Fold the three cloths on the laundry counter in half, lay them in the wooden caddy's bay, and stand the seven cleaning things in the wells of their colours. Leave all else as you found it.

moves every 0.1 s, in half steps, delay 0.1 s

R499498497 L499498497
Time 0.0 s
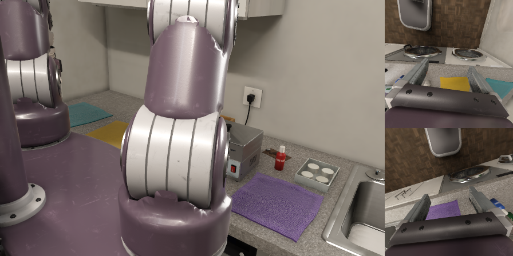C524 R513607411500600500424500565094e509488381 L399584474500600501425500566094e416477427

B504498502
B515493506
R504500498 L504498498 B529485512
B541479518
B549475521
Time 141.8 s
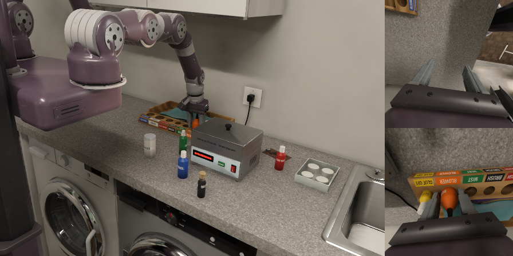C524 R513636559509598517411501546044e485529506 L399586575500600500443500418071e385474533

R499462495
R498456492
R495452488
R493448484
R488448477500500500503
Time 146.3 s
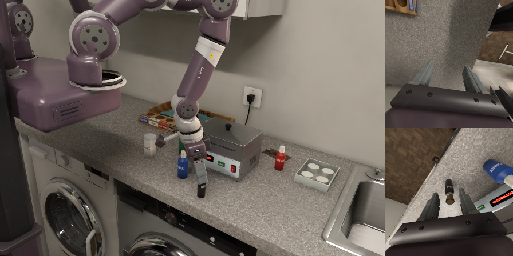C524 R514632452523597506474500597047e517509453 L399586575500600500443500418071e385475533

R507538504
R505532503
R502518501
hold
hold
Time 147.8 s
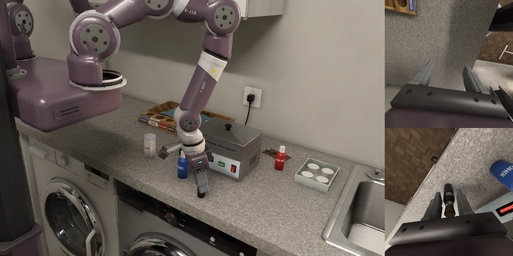C524 R515639453523597507473500596032e518516453 L399586575500600500443500418071e385475533

R498498499500500500497
hold
R498498499500500500497
hold
R498498499500500500497
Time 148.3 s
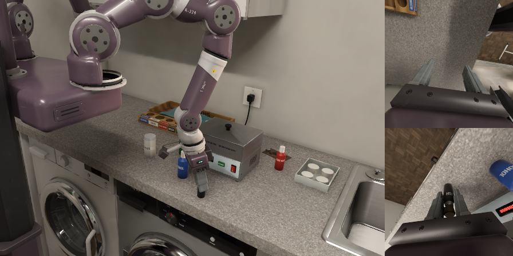C524 R515639453523597506473500596026e518516453 L399586575500600500443500418071e385475533

hold
R498500499500500500497
hold
R498500499500500500497
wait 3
R498492499
R498484499
R498472499501498498500
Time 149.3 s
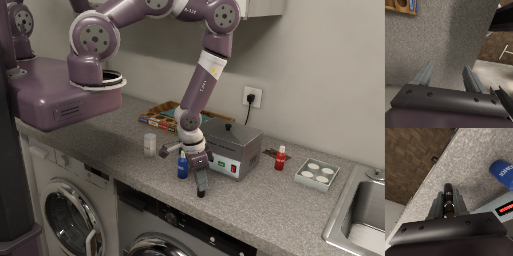C524 R515637453523597506473500596024e518514453 L399586575500600500443500418071e385475533

R496464500
R493456500500498500500
R493452505500496500500
R490446513498492499500
R484444523498488499500
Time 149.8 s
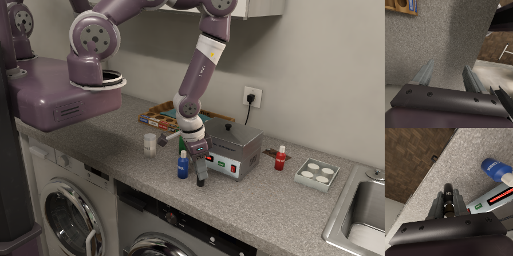C524 R514626454523597507470500595024e514502454 L399586574500600500443500418071e385475533

R476444537500482500500
R469446549500478500500
R468456555500474500500
R467468557500472500500
R464480558502470501500
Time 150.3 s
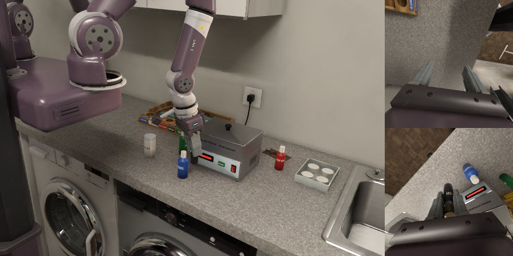C524 R507614466522597510452501588024e504490465 L399586575500600500443500418071e385475533

R463486560502470501500
R461490563501468503500
R460492565500466500500
R458492568500468500500
R459494571502468501500
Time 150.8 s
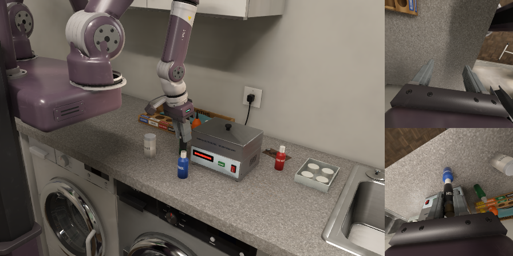C524 R497611485518597516427502569024e492487478 L399586575500600500443500418071e385475533

R462494570502470501500
R466496568502472501500
R470498568501474503500
R475500568501478503500
R482500568502482501500
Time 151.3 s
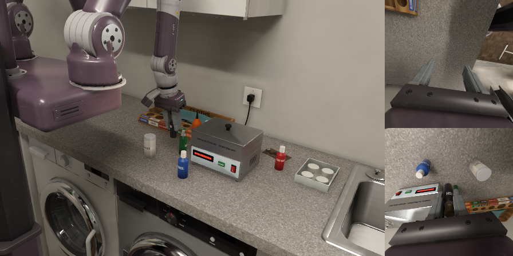C524 R489611503513597519414501551024e481486488 L399586575500600500443500418071e385474533

R487498571502484501500
R491500571502486501500
R493500572502488501500
R497500574502488501500
R499500573500490500500
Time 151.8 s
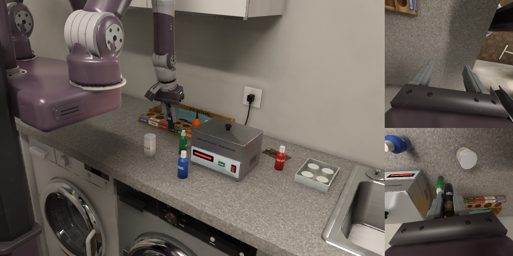C524 R488612520510597521409501541024e475488494 L399586575500600500443500418071e385474533

R500500572500492500500
R500500569502492501500e495516532 Le502504501
R500500560
R499502550503496499500
R498506543501496498500
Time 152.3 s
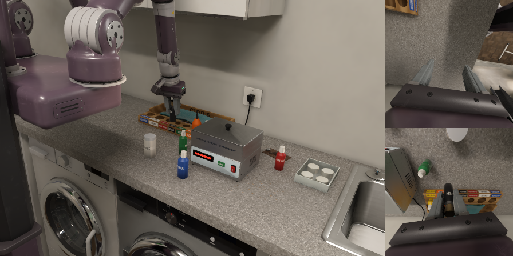C524 R489613537508597522407500536024e474492500 L399586575500600500443500418071e385475533

R500506548501496498500
R501512558501496498500
R503518566500496500500
R505520567502496501500
R504522565502496501500
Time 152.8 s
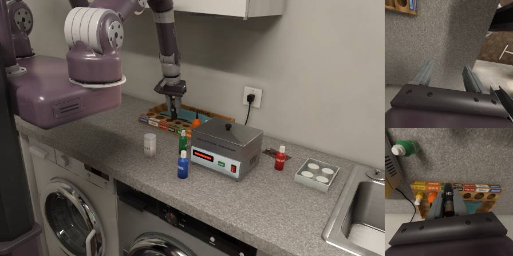C524 R489617553508597521405501532024e473502506 L399586575500600500443500418071e385475533

R505522563503496499500
R505524563503496499500
R505524563502496501500
R505526556
R506526542
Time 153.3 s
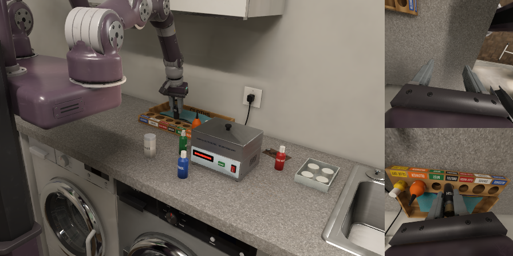C524 R491625571507597522404501529024e472518510 L399586575500600500443500418071e385475533

R505524524
R504520509
R503516502
R503510499
R499506497
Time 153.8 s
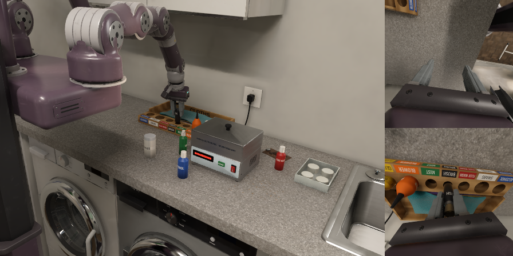C524 R492629574507597522404500529024e472527511 L399586575500600500443500418071e385474533

hold
hold
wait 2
R502500497
R501502498
R501502498
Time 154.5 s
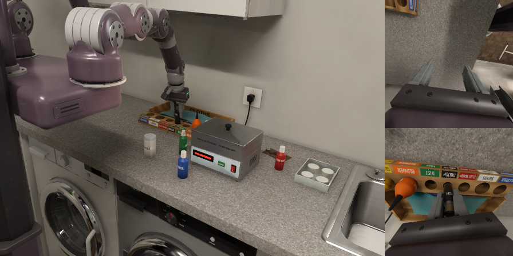C524 R492630574507597522404500529024e472528511 L399586575500600500443500418071e385475533

R501502498
R502506497
R500508496
R500508496
R499506497
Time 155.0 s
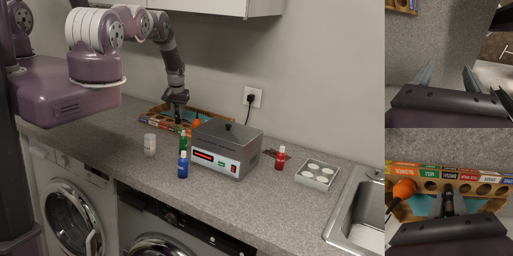C524 R492632574507597522404500529024e472530511 L399586575500600500443500418071e385475533

R499508497
R499508497
R500508496
R501506498
R501508498
